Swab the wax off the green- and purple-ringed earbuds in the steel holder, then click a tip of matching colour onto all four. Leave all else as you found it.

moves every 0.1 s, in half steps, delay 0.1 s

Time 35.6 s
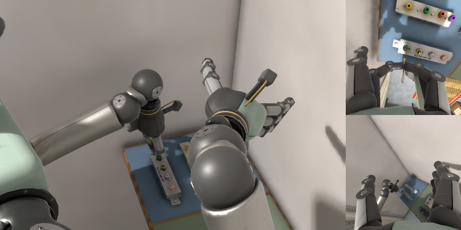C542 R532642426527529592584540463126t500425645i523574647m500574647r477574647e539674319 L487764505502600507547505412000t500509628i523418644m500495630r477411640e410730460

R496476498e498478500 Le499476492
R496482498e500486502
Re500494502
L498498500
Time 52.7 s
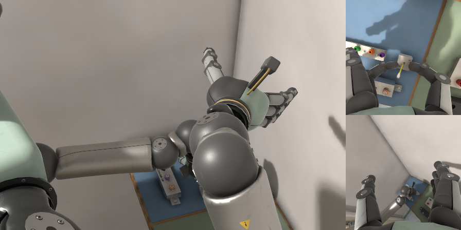C542 R532639425527529592584540463126t500425645i523574647m500574647r477574647e539670319 L525774482524595519547505412019t500520629i523401632m500482631r477398629e424725450

L496498502
hold
hold
hold
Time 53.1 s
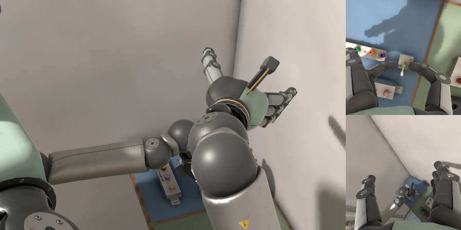C542 R532639425527529592584540463126t500425645i523574647m500574647r477574647e539670319 L525774482527594518547504412019t500520629i523401632m500482631r477398629e422725449

hold
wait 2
L496500500
hold
hold
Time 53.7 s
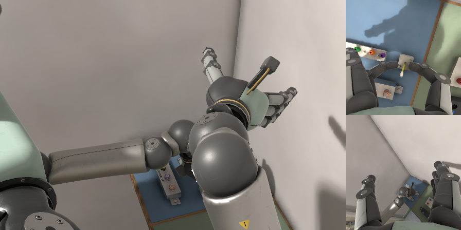C542 R532639425527529592584540463126t500425645i523574647m500574647r477574647e539670319 L524774482527594518547504412019t500520629i523401632m500482631r477398629e422725449

hold
Lt500496500i500496497m500504500
Lt500495500m500505500
Lt500495500m500505500
Lt500496500m500505500
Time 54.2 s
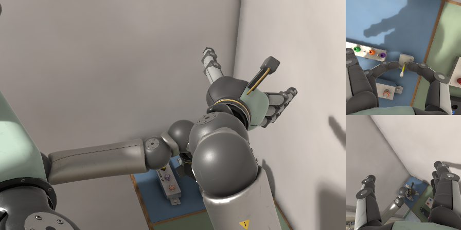C542 R532639425527529592584540463126t500425645i523574647m500574647r477574647e539670319 L524774482527594518547504412012t500516629i523398630m500486631r477398629e422725449

Lt500497500m500505500
Lt500497500m500505500
Lt500496500m500505500
Lt500496500m500505500
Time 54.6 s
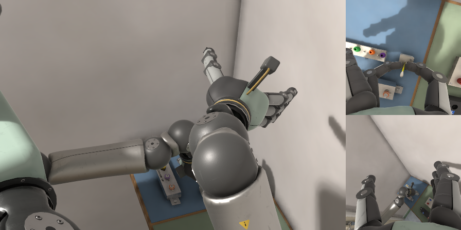C542 R532639425527529592584540463126t500425645i523574647m500574647r477574647e539670319 L524774482527594518547504412002t500512630i523397629m500492631r477398629e422725449

Lt500495500m500504500
Lt500500499m500501499
Lt500499498i500502502m500504497r500501502
L498498500t500497497i500505505m500507495r500504504
